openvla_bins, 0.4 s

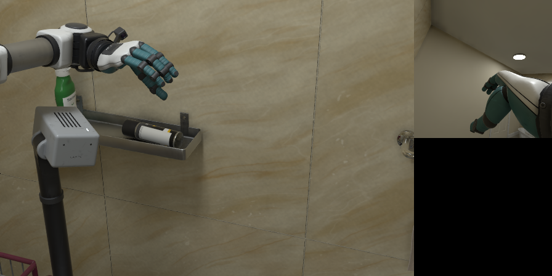R -78 -101 1288, 74 67 -7, 23 -34 -91, 76, tips 15 2 125, 21 93 126, 4 93 125, -12 94 122. Camera 1944, -1 -88 -48

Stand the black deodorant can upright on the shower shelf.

111 117 191 94 81 129 162 128 139 128 128 123 129 128 125 128 128 127 128
